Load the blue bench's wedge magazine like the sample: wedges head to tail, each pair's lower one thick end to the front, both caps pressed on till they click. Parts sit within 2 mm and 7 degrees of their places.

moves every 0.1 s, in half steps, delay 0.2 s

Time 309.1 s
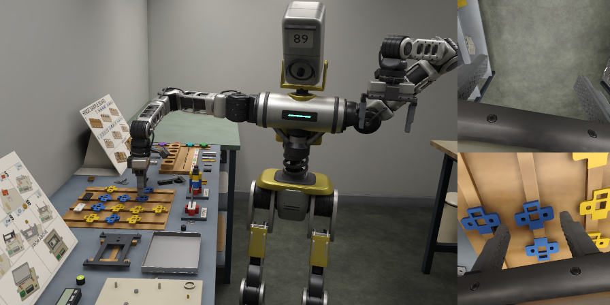C517 R431643579500600500507500400064e446575648 L611568524500600500598500479110e666519569

R500518500
R500532500
R500534500
R500526500
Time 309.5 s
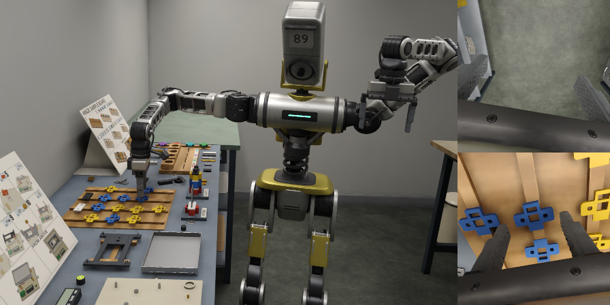C517 R431646579500600500507500400064e445574648 L611568524500600500598500479110e666519569

R500516502
hold
R500500500
R500500500500502500460
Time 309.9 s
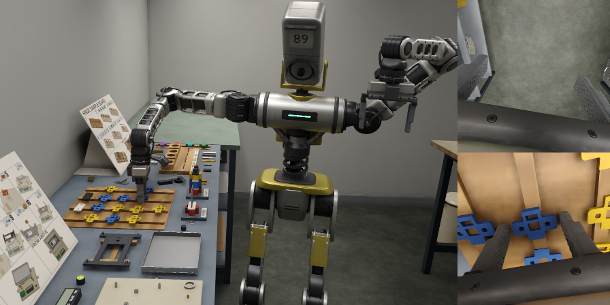C517 R431651579500600500507500400064e445574647 L611568524500600500598500479110e666519569

R500500500500502500460
R500500500500500500460
R500500500500498500490
R500496500500500500490
R502480498498500500490
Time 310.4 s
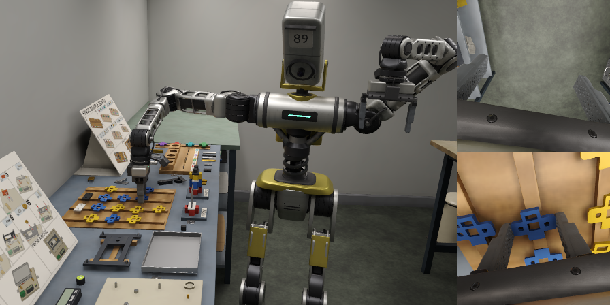C517 R431651579500600500506500400054e445574647 L611568524500600500598500479110e666519569

R506458497
R519434490500502500500e505506509
R535418482e500510500
R554418475
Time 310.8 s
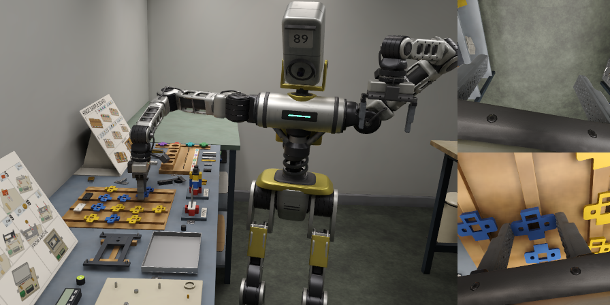C517 R432646579500600499506499400054e445574648 L610568524500600500598500479110e666519569

R569428467500502500500
R582444460500504500500
R590460457
R595474454500502498500
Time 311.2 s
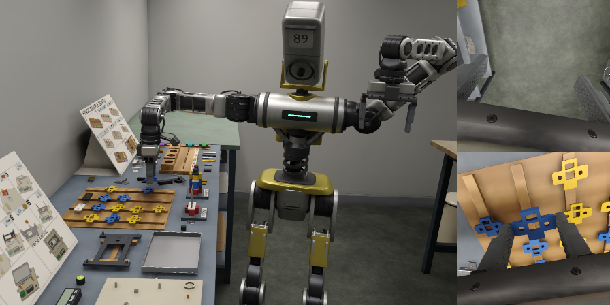C517 R442629574499600499505499400054e444575646 L611568524500600500598500479110e666519569

R595486452500504498500
R593500454
R586510459500502500500
R564516470
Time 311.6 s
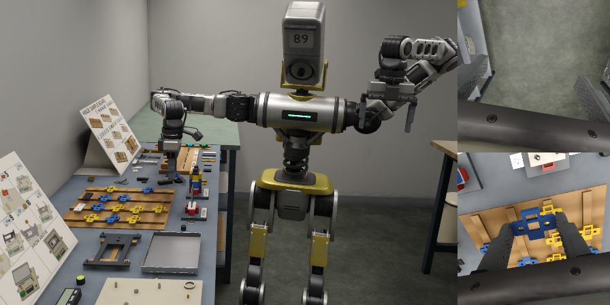C517 R462623564500600500502500400054e440573632 L611568524500600500598500479110e666519569

R541518481
R519512492
hold
hold
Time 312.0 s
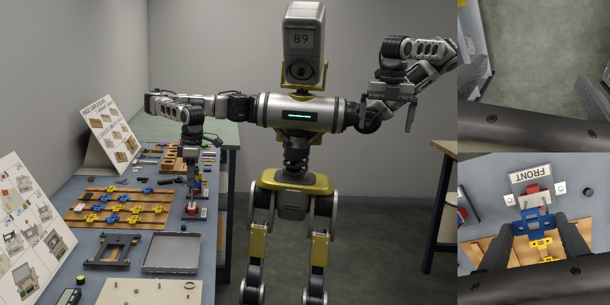C517 R476626557499600500501500400054e438573618 L611568523500600500598500479110e666519569

R498500500
hold
hold
R500506500
R498512498
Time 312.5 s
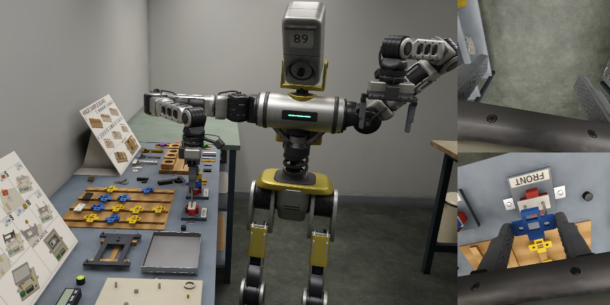C517 R477626556500600500501500400054e438573617 L611568524500600500598500479110e666519569

R498516498
R500518500
R502528502
R500540500
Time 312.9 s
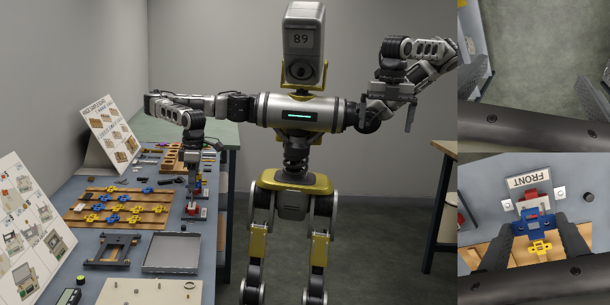C517 R477629556500600500501500400054e438573617 L611568524500600500598500479110e666519569

R500550500
R500552500
R500544500
R500532500
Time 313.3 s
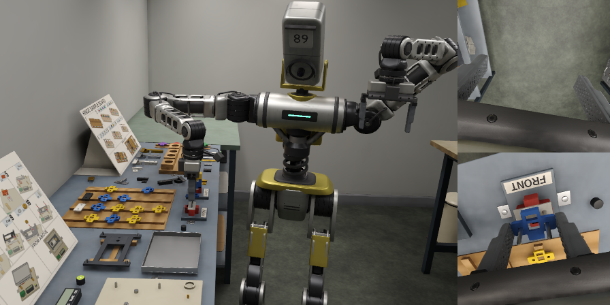C517 R477638556500600500501500400054e438575616 L611568524500600500598500479110e666519569

R500518500
hold
hold
hold
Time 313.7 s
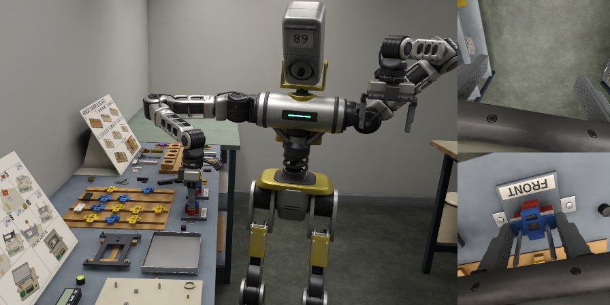C517 R477644556500600500501500400054e438576616 L611568524500600500598500479110e666519569

R500498500500500500510
hold
R500500500
hold
R490496501
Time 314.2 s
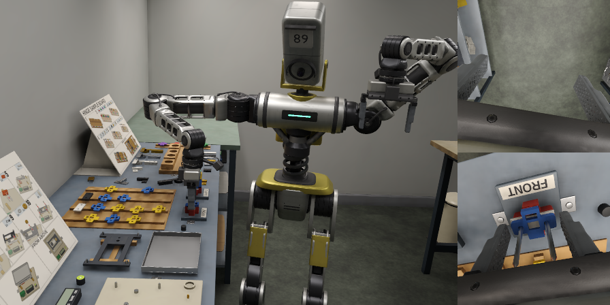C517 R477644556500600500501500400064e438576616 L611568524500600500598500479110e666519569

R472488500
R447484505
R422486514
R406492524
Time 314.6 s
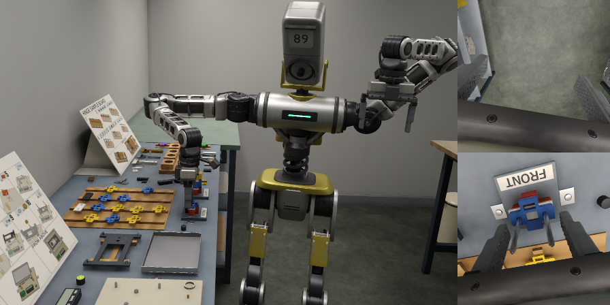C517 R473642556500600500501500400064e438575618 L611568524500600500598500479110e666519569

R401496531
R398500537e514500562 Le500500500
R400502539
R402504539
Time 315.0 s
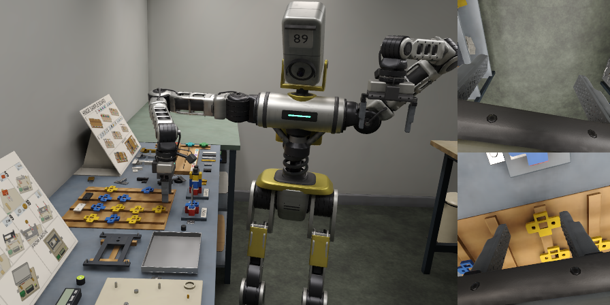C517 R453640562500600500501500400064e439573631 L611568524500600500598500479110e666519569

R401506543
R404506542
R408506540
R423508534
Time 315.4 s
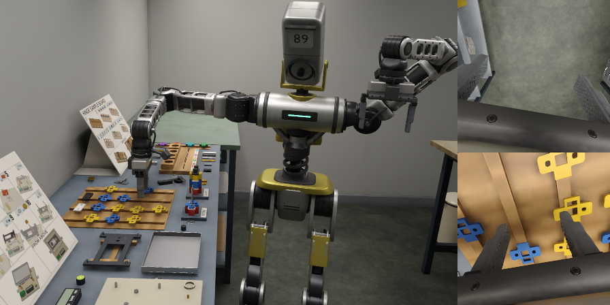C517 R431641571500600500501500400064e442573641 L611568524500600500598500479110e666519569

R445510523e499504504
R468508512e498506500
hold
R498500500
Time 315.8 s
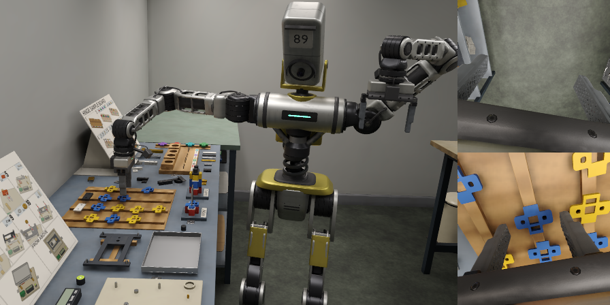C517 R417643578500600500501500400064e443573643 L611568524500600500598500479110e666519569

hold
hold
R500516500
R500532500
R500534500
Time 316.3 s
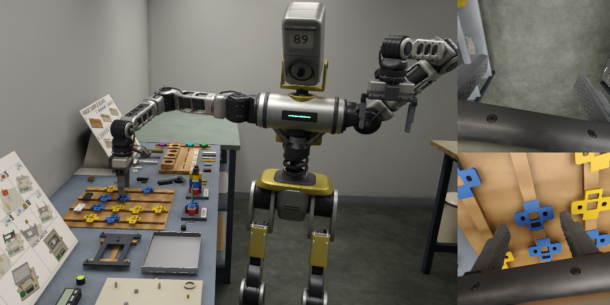C517 R416643578500600500501500400064e443573643 L611568524500600500598500479110e666519569

R500526500
R500516500
hold
R500500500
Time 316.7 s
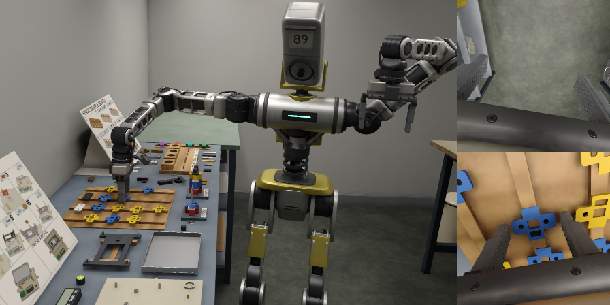C517 R416650578500600500501500400064e443573642 L610568524500600500598500479110e666519569

R500498500500500500460
R500498500500500500460
R500500500500500500460
R500500500500500500490
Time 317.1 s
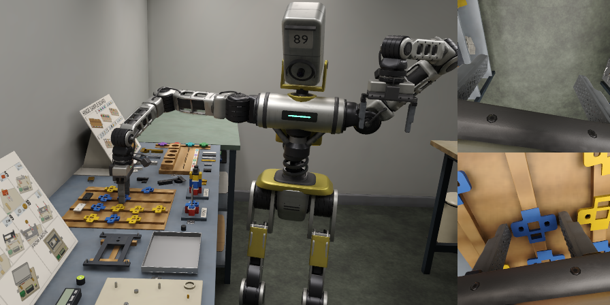C517 R416650578500600500501500400054e443573642 L611568524500600500598500479110e666519569

R500496500500500500490
R502480500500500500490
R508458497
R525436491
R544422486
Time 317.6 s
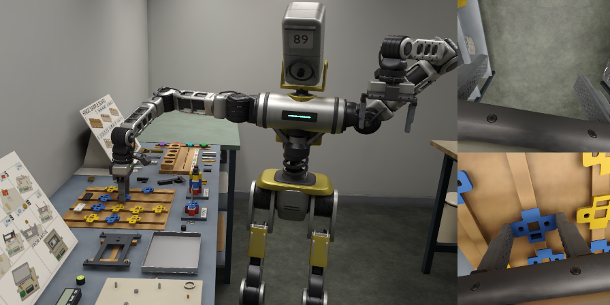C517 R416649578500600500501500400054e443573642 L610568524500600500598500479110e666519569

R563426478e501504506
R578436474e497506496
R589448469e496504485
R595460466e491502477
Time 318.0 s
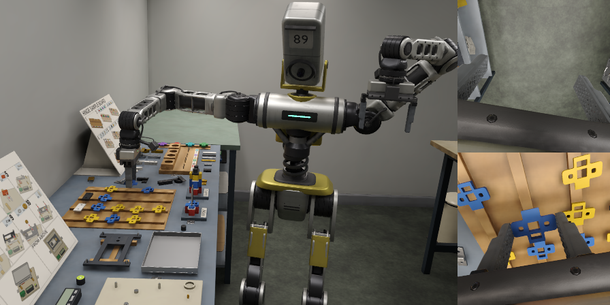C517 R425634575499600499501500400054e444573645 L611568524500600500598500479110e666519569

R599472465
R601478465
R601488465
R601496465
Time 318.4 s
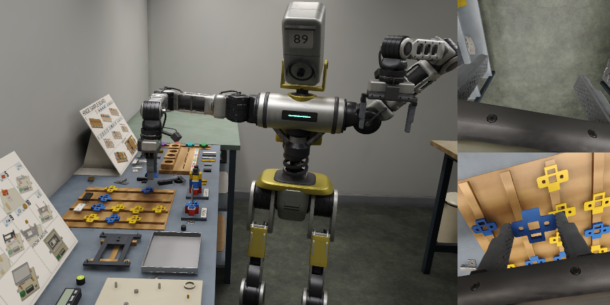C517 R445624568499600500501500400054e442574640 L611568524500600500598500479110e666519569

R599504467
R591510470
R568516477
R542518485
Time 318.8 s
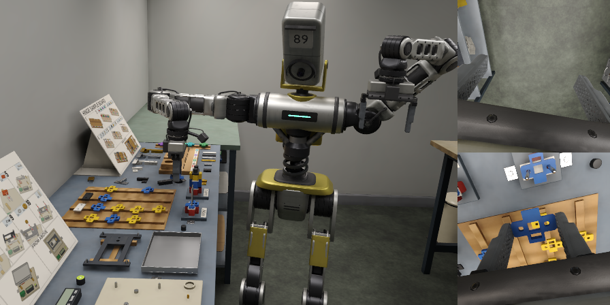C517 R466623560499600500501500400054e438573626 L611568524500600500598500479110e666519569

R519512492
hold
R500500500
hold
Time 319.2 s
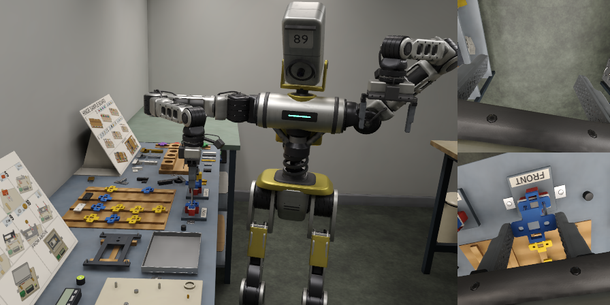C517 R477626556499600500501500400054e438574617 L611568524500600500598500479110e666519569

hold
R498506500
R498512498
R498516498
R500516500
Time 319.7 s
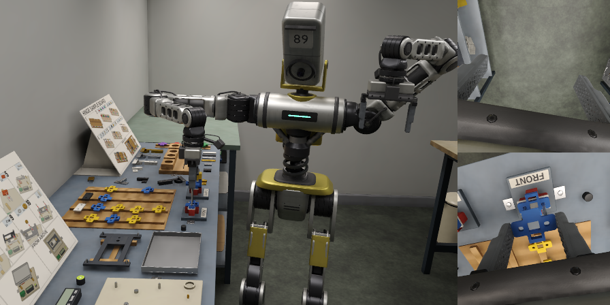C517 R477627556500600500501500400054e438574617 L611568524500600500598500479110e666519569

R500524500
R500536500
R500546500
R500548500
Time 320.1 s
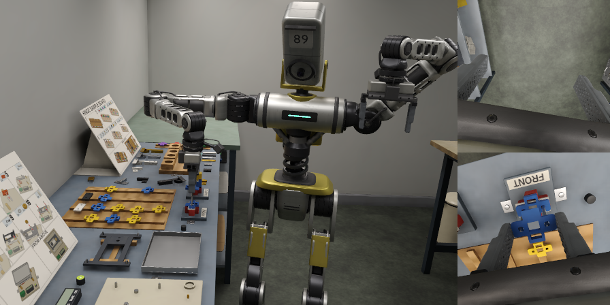C517 R477631556500600500501500400054e438574617 L611568524500600500598500479110e666519569

R500540500
R500528500
R500516500
hold
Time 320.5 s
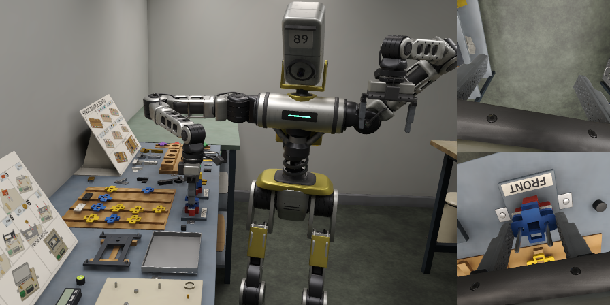C517 R477640556500600500501500400054e438576616 L611568524500600500598500479110e666519569

hold
hold
R500498500500500500510
hold
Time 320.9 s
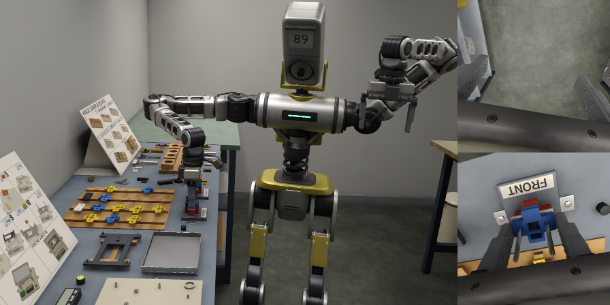C517 R477642556500600500501500400054e438576616 L611568524500600500598500479110e666519569

hold
hold
R492496501
R473490503
R450486512
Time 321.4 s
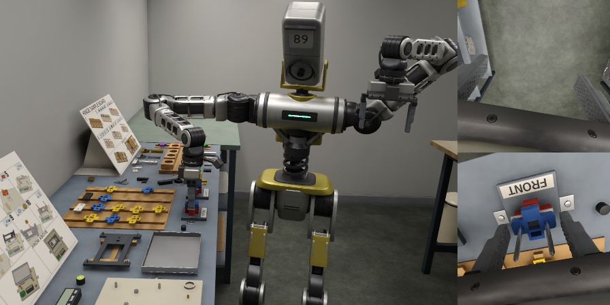C517 R477642556500600500501500400064e438576616 L611568524500600500598500479110e666519569

R429488531
R421492550
R421498564e521490598 Le500500498
R426502573
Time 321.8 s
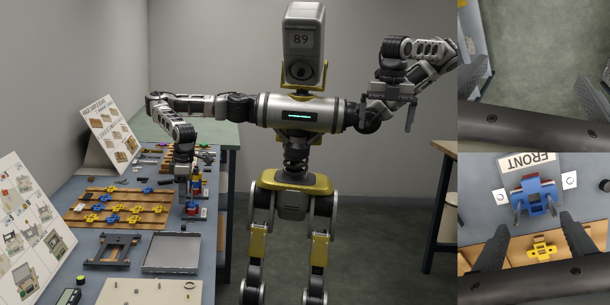C517 R467640559500600500501500400064e438574625 L611568523500600500598500479110e666519569

R429506577
R431508582
R433508580
R437510580e541494568
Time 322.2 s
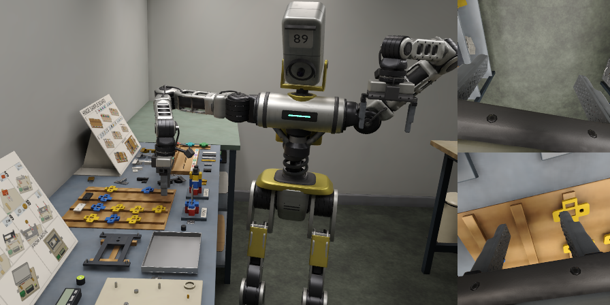C517 R451640575500600500501500400064e444572646 L611568524500600500598500479110e666519569

R441512577e539496556
R451510562e531496540
R464510544e519500523
R476506525e509500509
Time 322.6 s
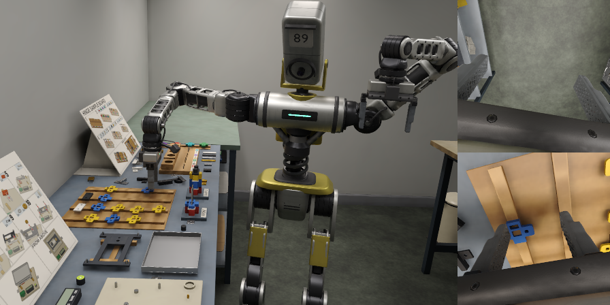C517 R437642592500600499501499400064e453570660 L611568524500600500598500479110e666518569

hold
hold
hold
hold
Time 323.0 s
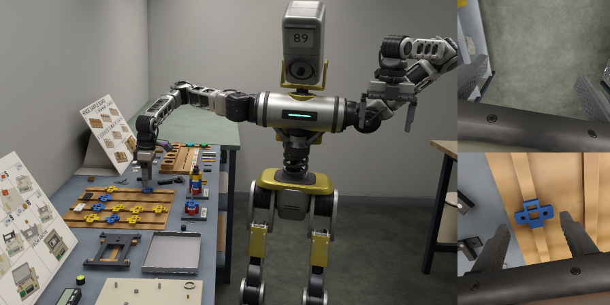C517 R432643598500600500501500400064e456570664 L610567524500600500598500479110e666518569

R502516500
R502532500
R502534498
R500528498
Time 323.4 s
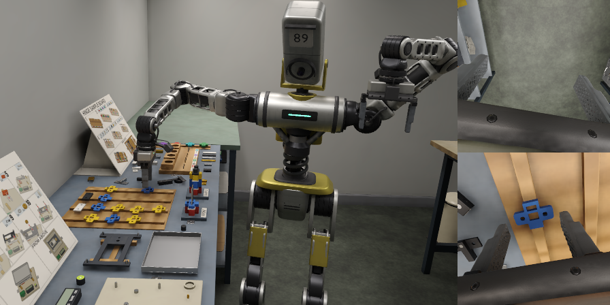C517 R432645598500600500501500400064e456570664 L611568524500600500598500479110e666518569

R500516500
hold
hold
R500500500500500500460
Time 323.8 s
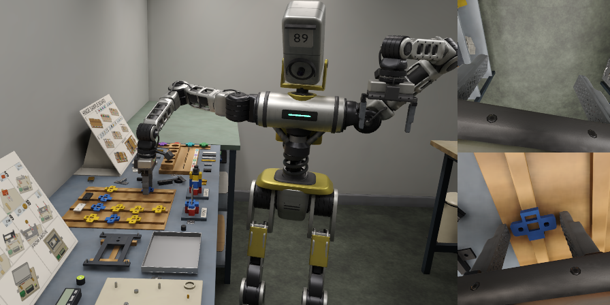C517 R432651598500600500501500400064e454570662 L610568524500600500598500479110e666518569

R500500500500500500460
R500500500500500500460
R500500500500500500490
R500496500500500500490
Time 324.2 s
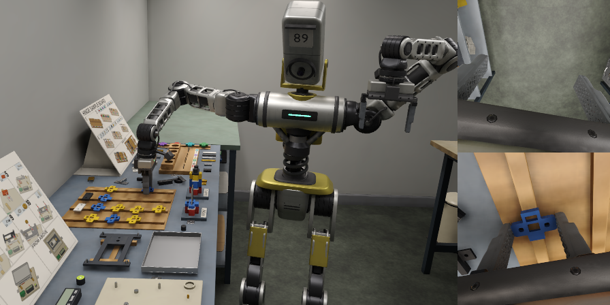C517 R432651598499600500501500400054e454570662 L611568524500600500598500479110e666518569

R502480498500500500490
R506460497
R516438486e505502505
R530424472e500506500
R544424457e490504487
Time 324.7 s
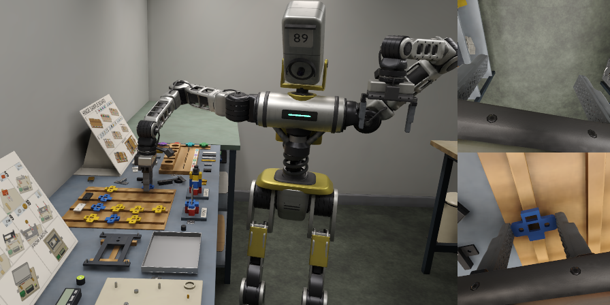C517 R433646598499600500501500400054e455569663 L610568524500600500598500479110e666518569

R555434447e477504473
R566448440
R571458433
R576470431500500498500
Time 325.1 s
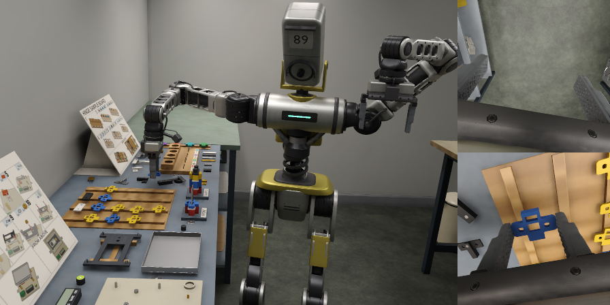C517 R442631590499600500501500400054e453570661 L611568524500600500598500479110e666519569

R576478429
R576488429
R576496429
R574504431
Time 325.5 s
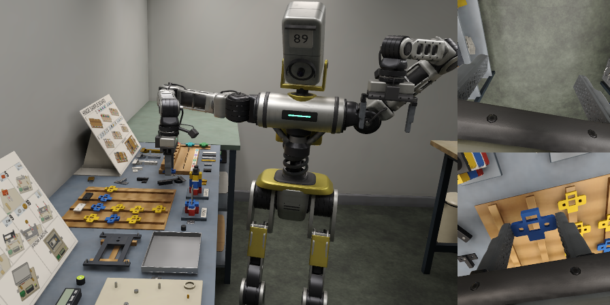C517 R457623575500600500501500400054e444571646 L611568524500600500598500479110e666519569

R567512438
R550516454
R532516472
R514510488
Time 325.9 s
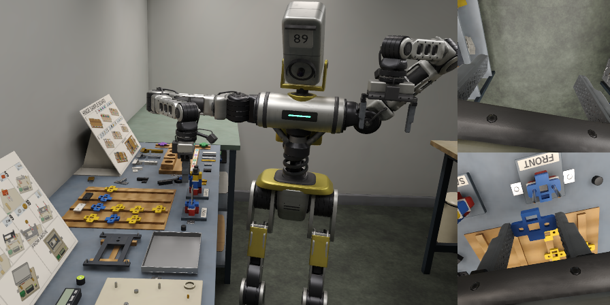C517 R473624560500600500501500400054e438573623 L611568524500600500598500479110e666519569

hold
hold
R500500500
R500502500
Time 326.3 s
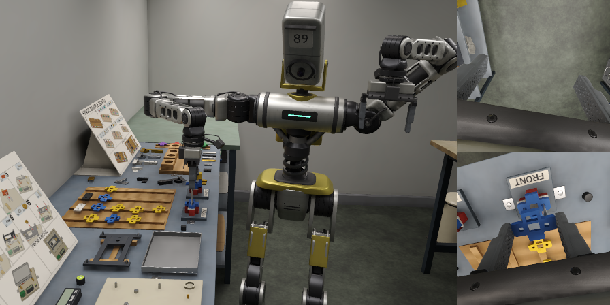C517 R477626556500600500501500400054e438574617 L611568524500600500598500479110e666519569

R500506500
R500512500
R500516500
R500518500
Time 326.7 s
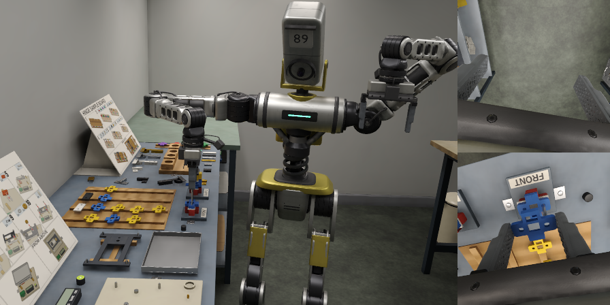C517 R477627556500600500501500400054e438574617 L611568524500600500598500479110e666519569

R500524500
R500532500
R500542500
R500546500
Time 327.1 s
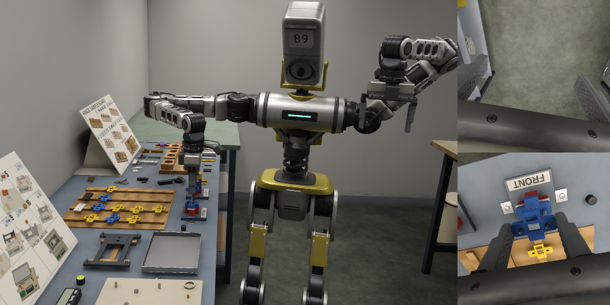C517 R477632556500600500501500400054e438575617 L611568524500600500598500479110e666519569

R500540500
R500528500
R500514500
hold
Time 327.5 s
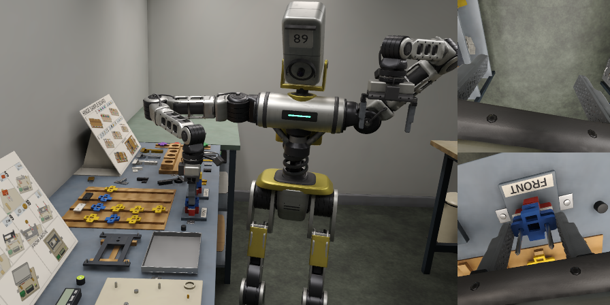C517 R477641556500600500501500400054e438577616 L610568524500600500598500479110e666519569

hold
hold
R500500500500500500510
hold
hold
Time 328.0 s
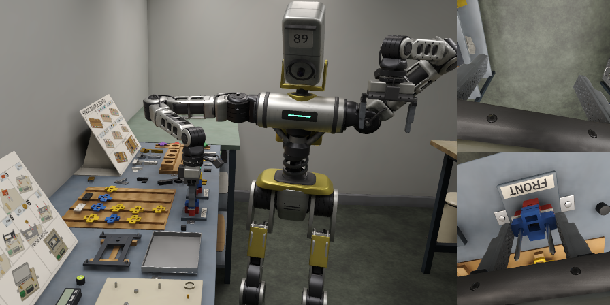C517 R477642556500600500501500400054e438577616 L611568524500600500598500479110e666519569

hold
R490496501
R472488500
R446486499
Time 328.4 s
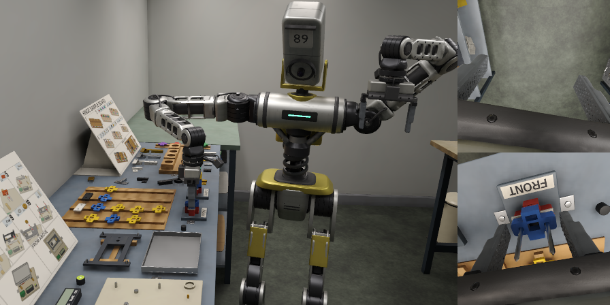C517 R477642556500600500501500400064e438577616 L611568524500600500598500479110e666519569

R419488499
R401492499
R393498500
R391502502
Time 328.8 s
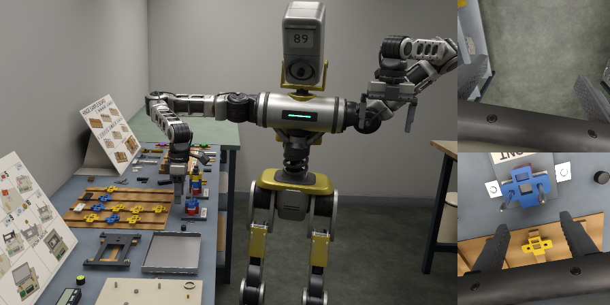C517 R463639556500600500501500400064e438575622 L611568524500600500598500479110e666519569

R391504502
R393504502
R393506502
R391508500
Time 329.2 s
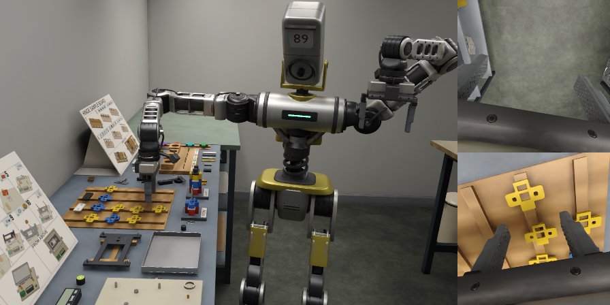C517 R440639557500600500501500400064e439573628 L611568524500600500598500479110e666519569

R391508500
R395510500
R401510501
R417510501
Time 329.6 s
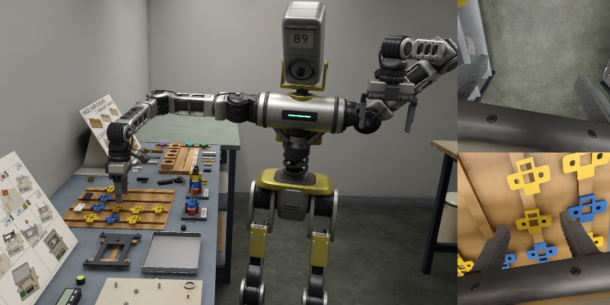C517 R416641557501600500501500400064e438574626 L611568524500600500598500479110e666519569

R439510500
R466508500
R486504498
hold
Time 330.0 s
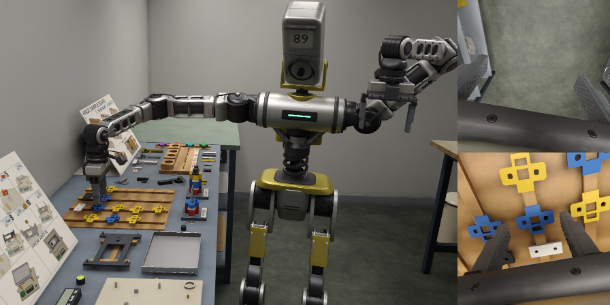C517 R400643558501600500501500400064e438576619 L610568524500600500598500479110e666519569

hold
hold
R500516500
R500530500
R500534500
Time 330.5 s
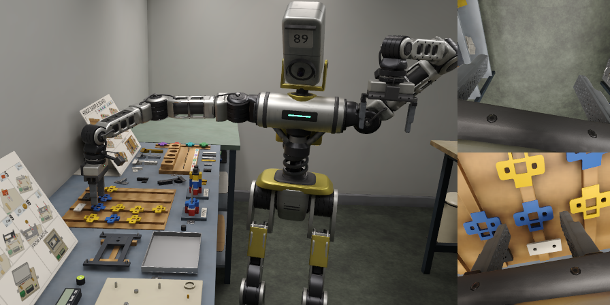C517 R400644558500600500501500400064e438577618 L611568524500600500598500479110e666519569

R500528500
R502516500
hold
R500500500
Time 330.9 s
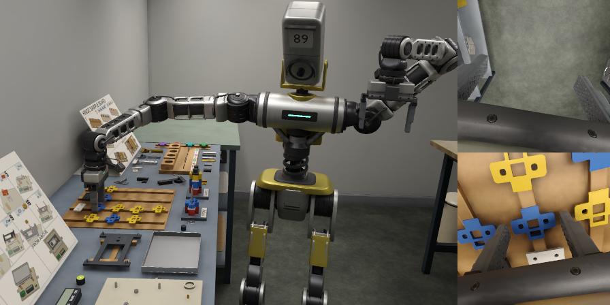C517 R400650558500600500501500400064e438578617 L610568524500600500598500479110e666519569

R498500500500500500460
R500500500500500500460
R500500500500500500460
R500500500500500500490
